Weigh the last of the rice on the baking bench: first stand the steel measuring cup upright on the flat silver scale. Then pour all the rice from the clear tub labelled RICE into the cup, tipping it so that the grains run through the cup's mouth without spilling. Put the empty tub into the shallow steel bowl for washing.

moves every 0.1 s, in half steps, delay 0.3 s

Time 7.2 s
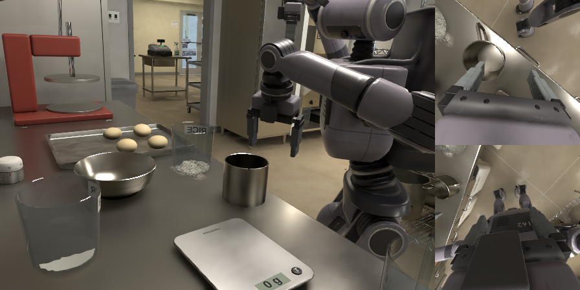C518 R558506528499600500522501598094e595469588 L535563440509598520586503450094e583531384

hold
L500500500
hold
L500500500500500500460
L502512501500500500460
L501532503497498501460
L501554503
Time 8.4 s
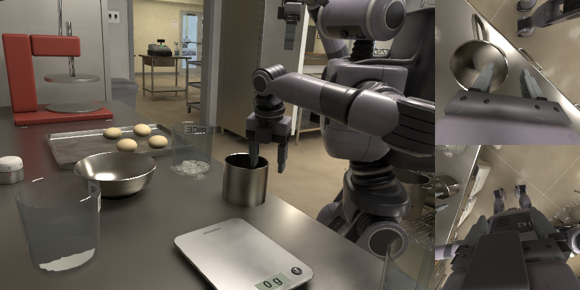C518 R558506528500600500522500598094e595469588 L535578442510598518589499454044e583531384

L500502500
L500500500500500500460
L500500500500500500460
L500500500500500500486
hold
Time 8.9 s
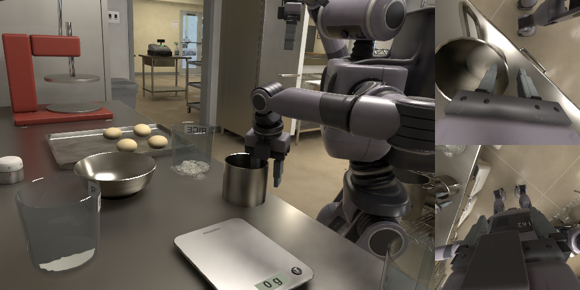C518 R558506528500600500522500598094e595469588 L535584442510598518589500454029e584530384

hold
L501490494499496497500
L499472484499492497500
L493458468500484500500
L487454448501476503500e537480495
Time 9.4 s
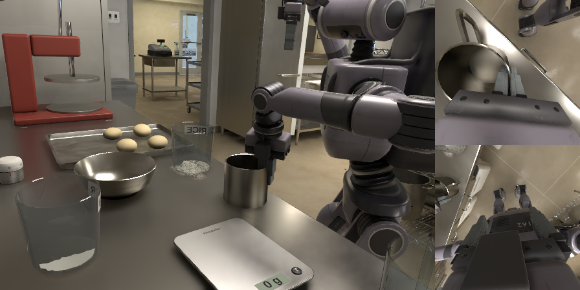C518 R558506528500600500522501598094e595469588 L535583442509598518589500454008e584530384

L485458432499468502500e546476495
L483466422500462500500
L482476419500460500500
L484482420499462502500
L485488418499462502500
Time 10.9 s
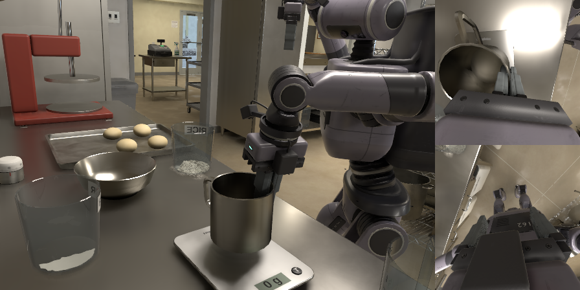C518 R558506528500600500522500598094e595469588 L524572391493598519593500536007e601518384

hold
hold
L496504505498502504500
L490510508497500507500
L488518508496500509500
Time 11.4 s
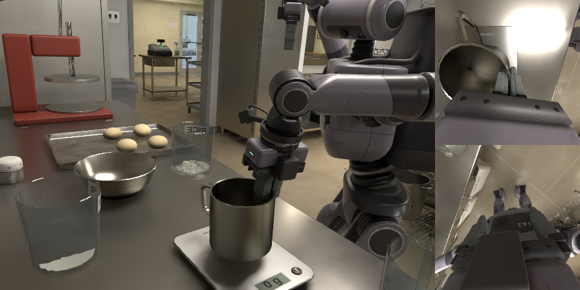C518 R558506528500600500522500598094e595469588 L524573389492598519592500538007e601518384

L489524506497500507500
L493524501
L497518501499500502536
L500512500
hold
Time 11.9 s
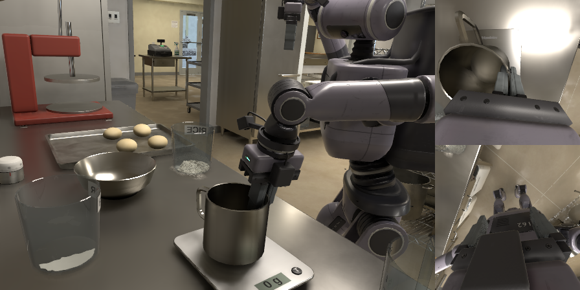C518 R558506528500600500522500598094e595469588 L521578391488598517592505538007e601519384

hold
hold
hold
hold
L500486500
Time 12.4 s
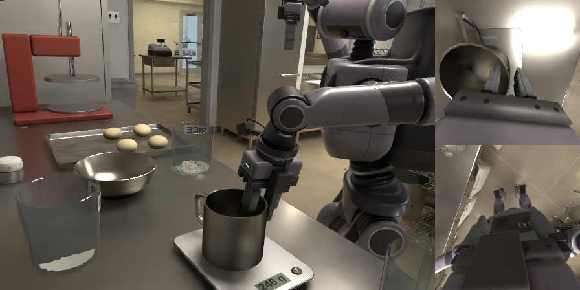C518 R558506528500600500522500598094e595469588 L521580391487598517592506538043e601519384

L499466502
L499442506
L497422512e496508498
L491420533e486510498
L483432565502498501500e472512498
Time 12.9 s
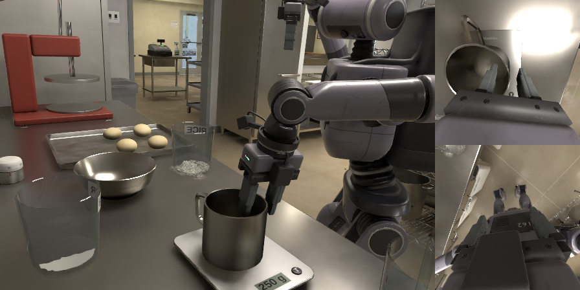C518 R558506528500600500522500598094e595469588 L521573391487598516592506538043e601518384

L480450590501496498500
L478462600501496498500
L475472605500496500500
L475482607502496501500
L475488607502496501500e391582520
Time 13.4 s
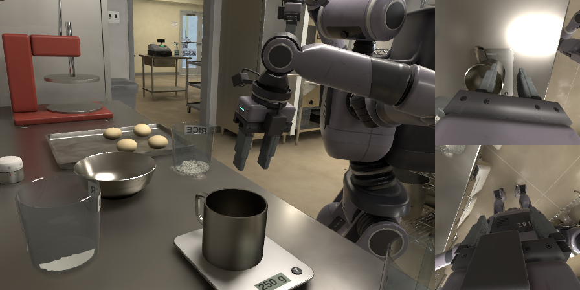C518 R558506528499600500522501598094e595469588 L518557408487598516591506540043e593522383

L474492607501496498500e380586535
L475494607501496498500e391556544
L475496610500496500500e407524547
L476498608500496500500e421502547
L476500608502496501500e429488549
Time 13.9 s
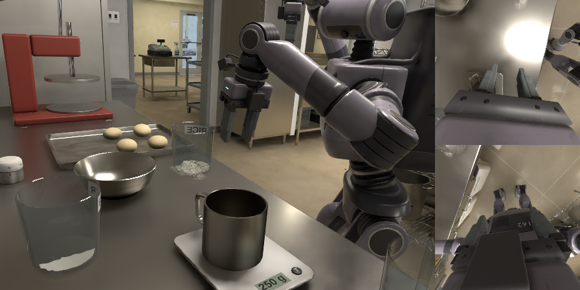C518 R558506528499600500522500598094e595469588 L511553435486598515590506544043e566540390

L475502607502494501500e435478549
L476504608e438472553
Re500504500 L475506607500496500500e443468557
Re502502501 L475506607502496501500e445466562
L475508605502494501500e448472569
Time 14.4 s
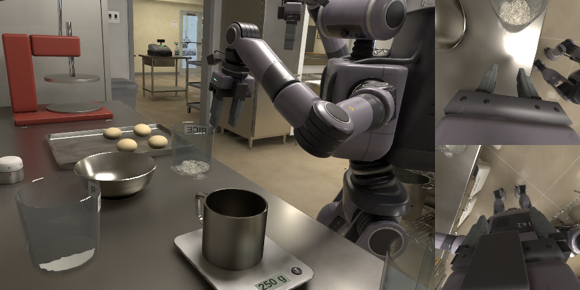C518 R558506528499600500522500598094e595469588 L505553464484598514588507547043e547537403

L475510605e449484576
L476514599500496500500e455490578
L479514587500496500500e465494572
Re499498502 L484514568e474502556
L489514548501498503500
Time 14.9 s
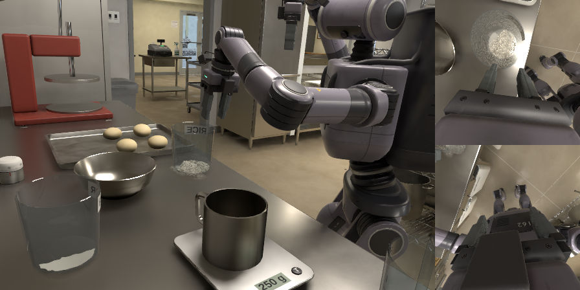C518 R558506528499600500522501598094e595469588 L499555491484598513586507551043e534530422

L494514526
L498508510
hold
hold
L500504500
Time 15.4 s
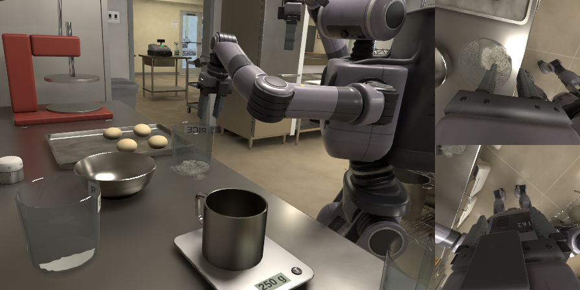C518 R558506528500600500522500598094e595469588 L496558502483598513585508553043e530531431

L503522499
L506542496
L506562496501500498500
L505570498
L503564499
L501548498
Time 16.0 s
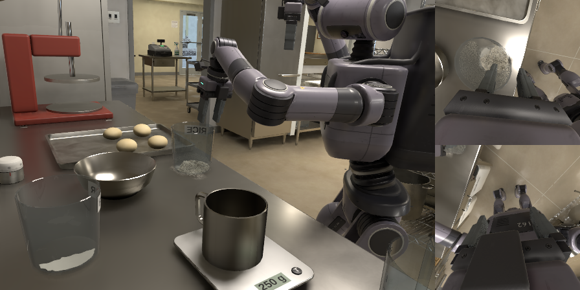C518 R558506528500600500522501598094e595469588 L497564502483598513585508552043e530535429

L500526500
hold
hold
L500500500500500500460
L500500500500500500460
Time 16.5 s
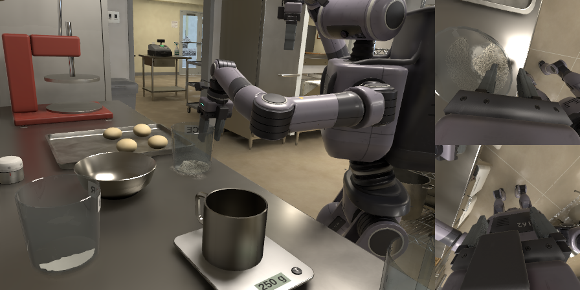C518 R558506528500600500522500598094e595469588 L497576502483598514585507553043e531540427

L500500500500500500460
hold
hold
L500500500500500500471
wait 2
L501496498502498501500
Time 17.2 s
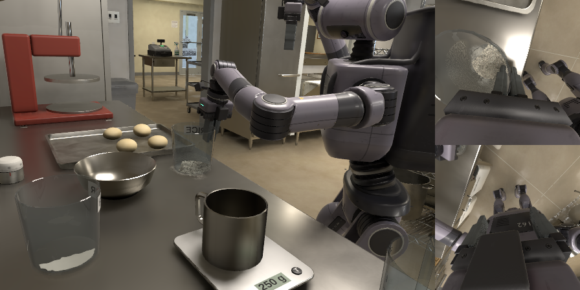C518 R558506528500600500522500598094e595469588 L497576502483598514585507552009e531540427

L501480494504496500500
L501462489508492497500
L500450480513486495500
L501450470517478492500
L499450460521474492500
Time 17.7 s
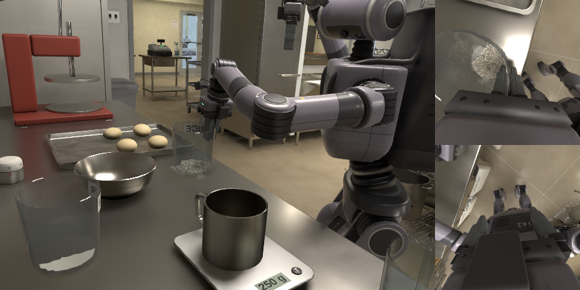C518 R558506528500600500522500598094e595469588 L497572501484597516583505555009e532539426

L496452456524474491500
L495456454526474492500
L494460451527472495500
L493462448526472497500
L492464446526474497500
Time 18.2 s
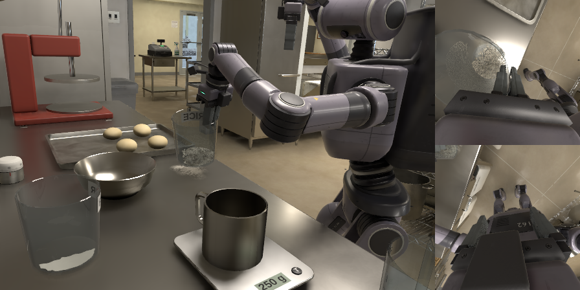C518 R558506528500600500522501598094e595469588 L497560491486594532569486571009e538537415

L491464443525474498500
L491466439524472500500
L491466434524472500500
L492468432525472503500
L491468430525472503500
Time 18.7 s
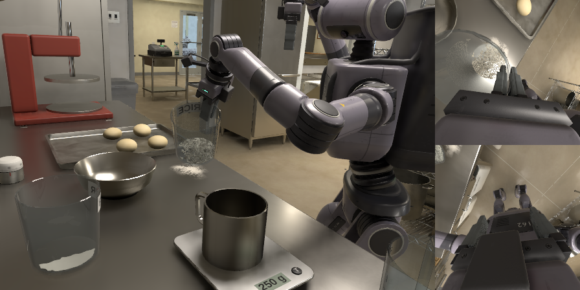C518 R558506528500600500522501598094e595469588 L495551476478584549550466580009e550538400

L492470428526474506500
L493470424525474507500
L495472421525472507500
L498472420524472509500
L499474416524472509500
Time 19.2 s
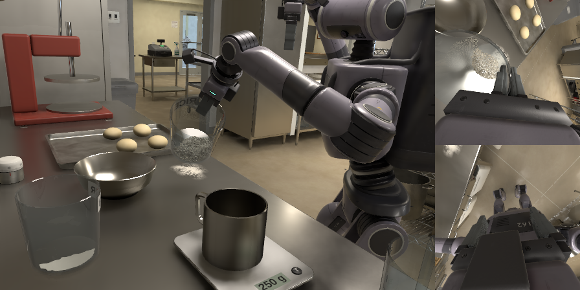C518 R558506528500600500522501598094e595469588 L493543458462570561532448579009e569536388

L502476415522472510500
L503478413521472512500e583478488
L505480409522472515500e583488492
L507482409522472515500
L510484408522472515500
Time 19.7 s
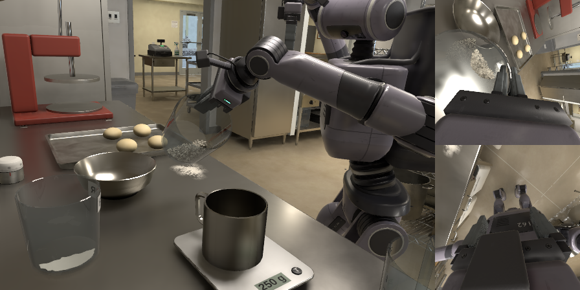C518 R558506528500600500522501598094e595469588 L493537437442552562518433572009e592529382

L513486411519472516500
L514490418517476515500
L515496430516478514500
L512502446510484511500
L509504462507488508500
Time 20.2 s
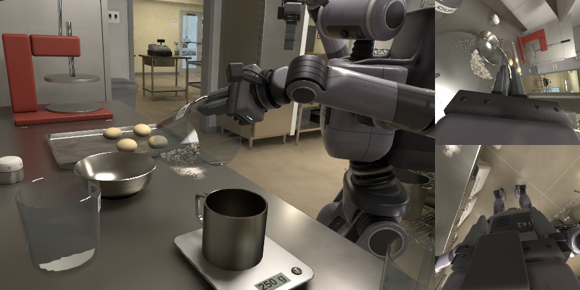C518 R558506528500600500522501598094e595469588 L495533414422531554512422562009e610529383

L504504482
L503502495
hold
hold
hold
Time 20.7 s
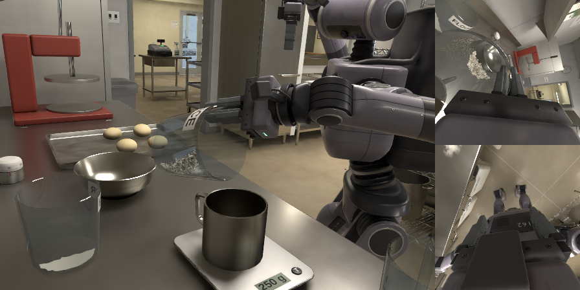C518 R558506528500600500522500598094e595469588 L497533405416523548511419558009e615532384

hold
hold
L504496495506500507500
L510494489512500512500
L516494481516500518500
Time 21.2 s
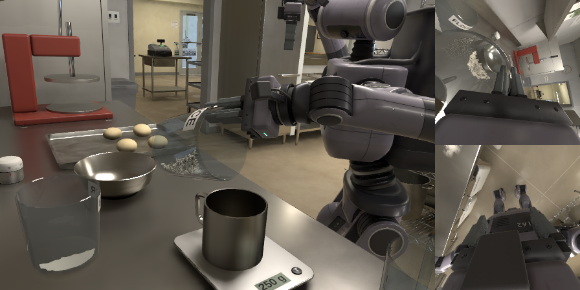C518 R558506528500600500522500598094e595469588 L497533405416523548511419558009e615532384

L520494476519500522500
L524492472522500524500
L526494468524500524500
L528496469525498527500
L526496472523500526500
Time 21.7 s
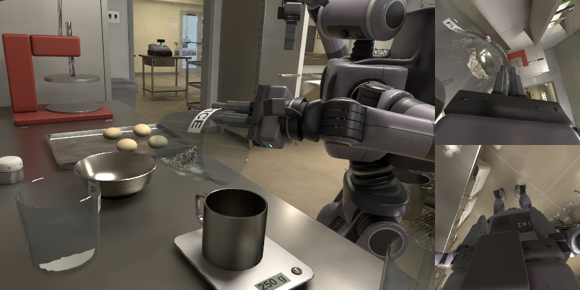C518 R558506528500600500522501598094e595469588 L501531401414502551525414545009e619543385

L524498476520500523500
L523498480518500519500
L521500483517500517500
L518500484515500516500
L515502487512500512500
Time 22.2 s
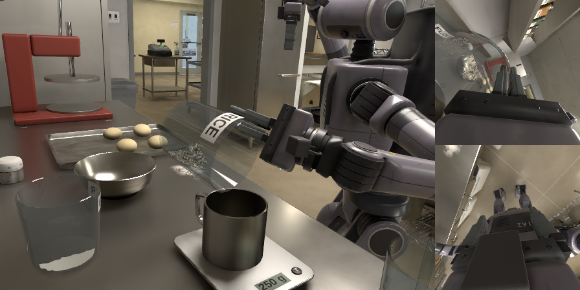C518 R558506528500600500522501598094e595469588 L508530393416474548543414529009e622559389

L512502488510500511500
L512500488510500511500
L512500488512500512500
L512500488512500512500
L514502489510500511500
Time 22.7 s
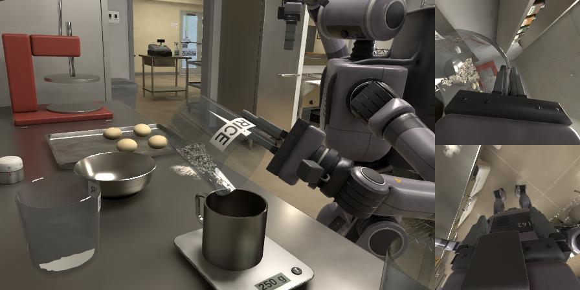C518 R558506528500600500522501598094e595469588 L512530390420459545553417519009e622567393

L514500489510500511500
L512500488510500511500
L511502490510500511500
L510502492508500510500
hold
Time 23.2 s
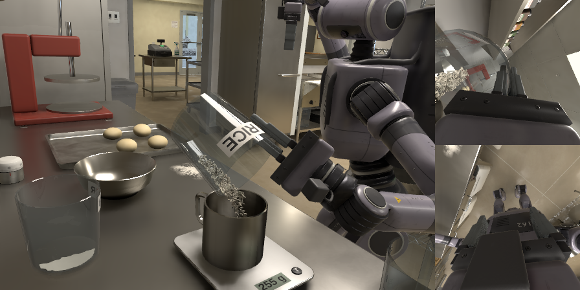C518 R558506528500600500522500598094e595469588 L515531386425447540561422511009e621574396

hold
hold
hold
hold
hold
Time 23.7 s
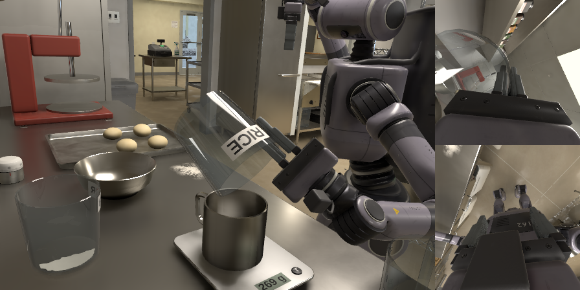C518 R558506528500600500522500598094e595469588 L517531385427443538564424508009e620576398

hold
hold
L493492506495500496500
L483484512490500489500
L471476524483504483500
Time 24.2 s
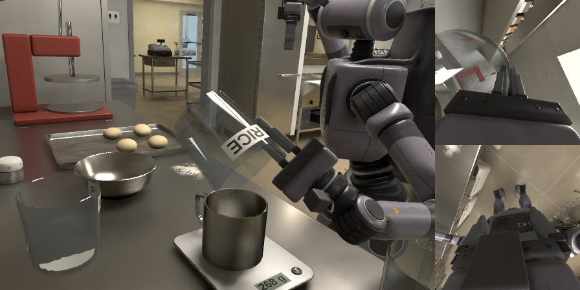C518 R558506528500600500522500598094e595469588 L517531385427443538564424508009e620576398

L461474532480506477500
L450476541476510476500
L443478546476512476500
L439482551475514477500
L439484555473516477500
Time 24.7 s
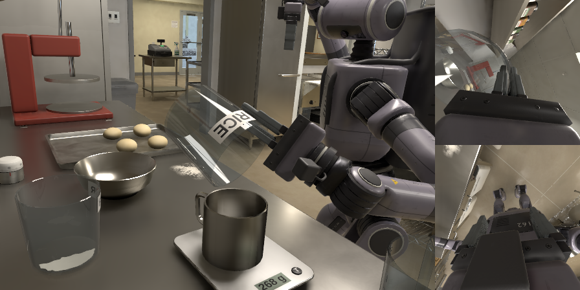C518 R558506528500600500522500598094e595469588 L508526392421462549552417519009e619563390

L439488560473516478500e436436477
L438492562474516479500e428446484
L440496563473518481500e423452491
L443498562473518481500e416454496
L445500562471518482500
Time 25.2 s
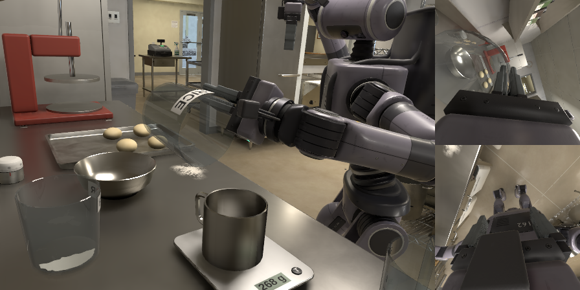C518 R558506528499600500522500598094e595469588 L492523407425492565538413533009e604545383

L446504565471520482500
L448508564472520485500
L451510563471520487500
L453512562471520487500
L455512563470520488500
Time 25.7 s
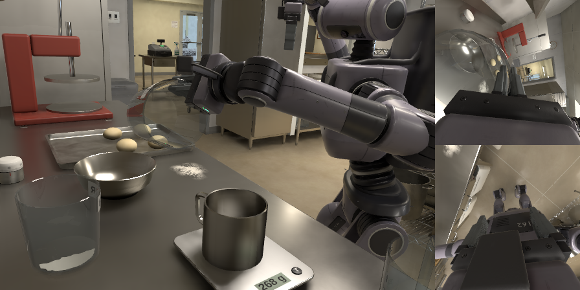C518 R558506528499600500522500598094e595469588 L478524424438522575531418549009e581535384

L458516562469520490500
L460518558469520490500
L463520556468518492500
L464522554467520491500
L467524548466520493500e436462567
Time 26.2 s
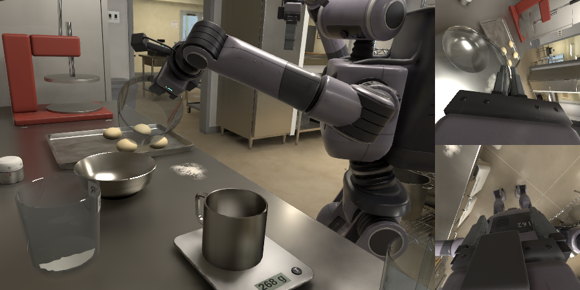C518 R558506528499600500522500598094e595469588 L467528439456549575533431565009e559527394

L469528547467520496500
L471528544466518497500
L473530540466518497500
L472532538466518497500
L474534532465516499500
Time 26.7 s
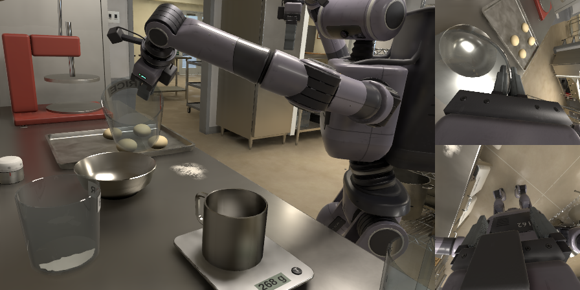C518 R558506528499600500522500598094e595469588 L458535452472573563542450576009e542518412

L476536528464516501500
L478538523464516501500
L479540517462514502500
L481540513462512502500
L486540507465510504500
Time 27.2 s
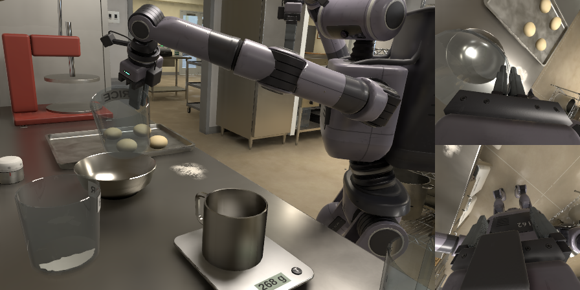C518 R558506528499600500522500598094e595469588 L452544460481589541553475581009e532515433

L490536502470506504500
L494530495476504504500
L497522497483502503500
hold
L500502500
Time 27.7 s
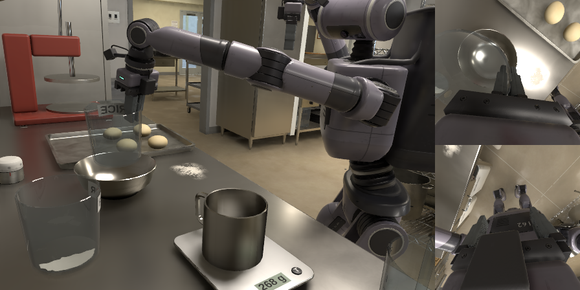C518 R558506528500600500522500598094e595469588 L448554462481597515560500580009e529516443

L500498500498500499500
hold
hold
L499518502
L498536504498500499500
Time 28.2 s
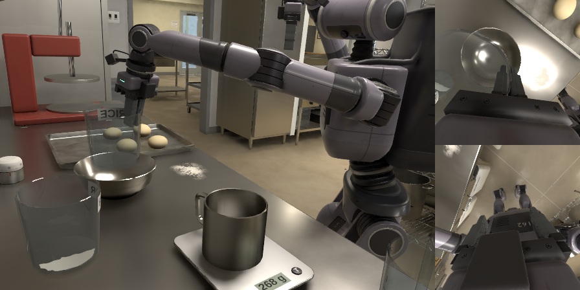C518 R558506528500600500522500598094e595469588 L448555462480597511560503580009e529516443

L498554504496500498500
L498558504
L501556503
L500550500
L500538500
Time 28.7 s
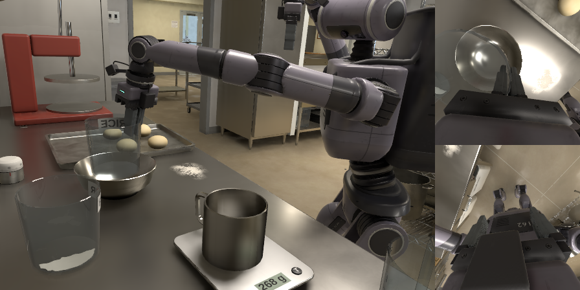C518 R558506528500600500522501598094e595469588 L448565462481598509560504580009e528520441

L500526500500500500535
L500512500
hold
hold
hold
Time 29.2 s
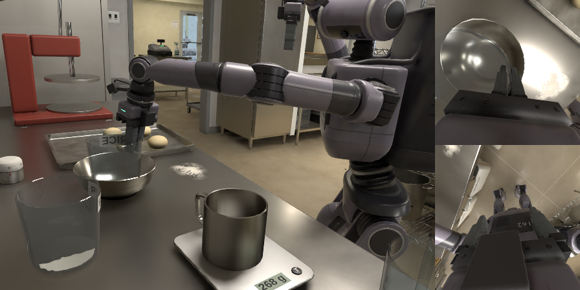C518 R558506528499600500522501598094e595469588 L448573463481598509560504580021e528524438

hold
L500496500
L500478500
L500452500
L500424500
L502408501
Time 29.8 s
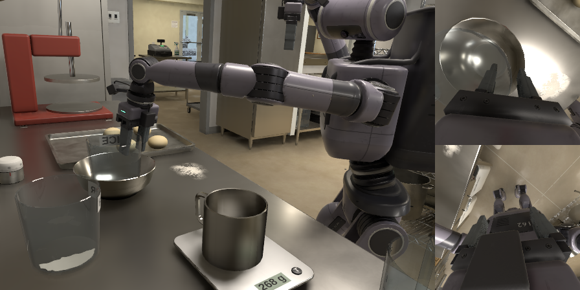C518 R558506528500600500522500598094e595469588 L448572462481598509560504580044e528523439

L519400502
L537404502
L556424497501500498500e532448440
L569446499
L567470498
